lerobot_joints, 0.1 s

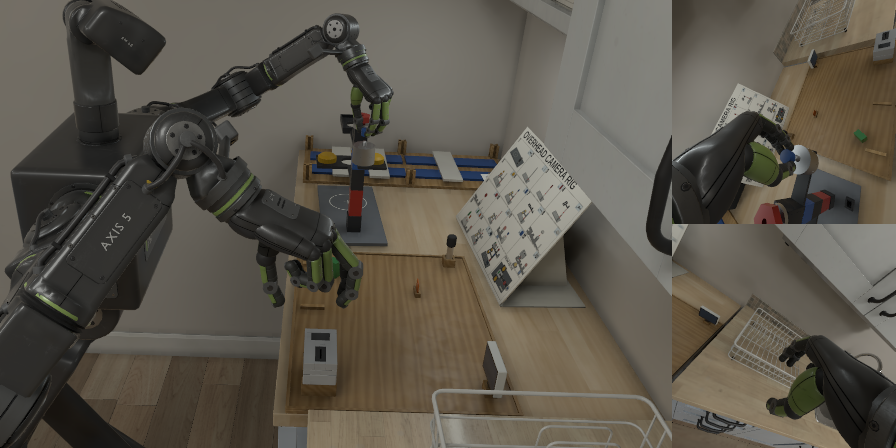R joints 120 87 -70 122 88 -96 38, 367 -382 1253, 17 -2 -99, 98 -9 17, 59, tips 15 10 124, 24 84 125, 6 84 125, -10 41 66, -21 39 60. L joints 89 66 -53 86 99 -93 -20, 484 370 1190, 0 4 -100, -73 68 3, 13, tips 14 -29 124, 24 -57 125, 6 -59 125, -10 -43 56, -22 -41 51. Torso joints 449. Base. Camera 361 -1005 1667, 4 89 -46, 100 -2 5
{"right_j1.pos": 120.0, "right_j2.pos": 86.6, "right_j3.pos": -69.9, "right_j4.pos": 121.6, "right_j5.pos": 87.6, "right_j6.pos": -95.8, "right_j7.pos": 38.3, "right_grip.pos": 62, "right_thumb_x.pos": 14.9, "right_thumb_y.pos": 9.5, "right_thumb_z.pos": 124.5, "right_index_x.pos": 24.2, "right_index_y.pos": 83.6, "right_index_z.pos": 125.5, "right_middle_x.pos": 6.3, "right_middle_y.pos": 83.8, "right_middle_z.pos": 125.1, "right_ring_x.pos": -9.6, "right_ring_y.pos": 40.6, "right_ring_z.pos": 66.4, "right_little_x.pos": -21.4, "right_little_y.pos": 39.2, "right_little_z.pos": 59.7, "left_j1.pos": 89.5, "left_j2.pos": 65.8, "left_j3.pos": -53.4, "left_j4.pos": 85.8, "left_j5.pos": 99.0, "left_j6.pos": -92.6, "left_j7.pos": -20.3, "left_grip.pos": 14, "left_thumb_x.pos": 13.7, "left_thumb_y.pos": -29.3, "left_thumb_z.pos": 124.4, "left_index_x.pos": 24.0, "left_index_y.pos": -56.6, "left_index_z.pos": 125.0, "left_middle_x.pos": 6.2, "left_middle_y.pos": -58.5, "left_middle_z.pos": 125.0, "left_ring_x.pos": -10.1, "left_ring_y.pos": -43.1, "left_ring_z.pos": 55.8, "left_little_x.pos": -21.9, "left_little_y.pos": -41.4, "left_little_z.pos": 50.8, "t1.pos": 449.5, "forward.pos": 0.0, "left.pos": 0.0, "turn_left.pos": 0.0}

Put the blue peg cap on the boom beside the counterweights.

{"right_j1.pos": 120.0, "right_j2.pos": 86.6, "right_j3.pos": -69.9, "right_j4.pos": 121.6, "right_j5.pos": 87.6, "right_j6.pos": -95.7, "right_j7.pos": 38.3, "right_grip.pos": 62, "right_thumb_x.pos": 14.6, "right_thumb_y.pos": 9.3, "right_thumb_z.pos": 124.5, "right_index_x.pos": 24.2, "right_index_y.pos": 83.8, "right_index_z.pos": 125.5, "right_middle_x.pos": 6.3, "right_middle_y.pos": 84.3, "right_middle_z.pos": 125.1, "right_ring_x.pos": -9.6, "right_ring_y.pos": 40.7, "right_ring_z.pos": 65.9, "right_little_x.pos": -21.2, "right_little_y.pos": 39.2, "right_little_z.pos": 59.7, "left_j1.pos": 89.1, "left_j2.pos": 66.0, "left_j3.pos": -53.5, "left_j4.pos": 85.9, "left_j5.pos": 98.8, "left_j6.pos": -92.1, "left_j7.pos": -20.5, "left_grip.pos": 0, "left_thumb_x.pos": 15.2, "left_thumb_y.pos": -47.3, "left_thumb_z.pos": 119.3, "left_index_x.pos": 22.3, "left_index_y.pos": -49.0, "left_index_z.pos": 122.2, "left_middle_x.pos": 5.4, "left_middle_y.pos": -49.7, "left_middle_z.pos": 120.6, "left_ring_x.pos": -10.4, "left_ring_y.pos": -42.5, "left_ring_z.pos": 56.0, "left_little_x.pos": -21.5, "left_little_y.pos": -41.4, "left_little_z.pos": 50.8, "t1.pos": 449.5, "forward.pos": 0.0, "left.pos": 0.0, "turn_left.pos": 0.0}
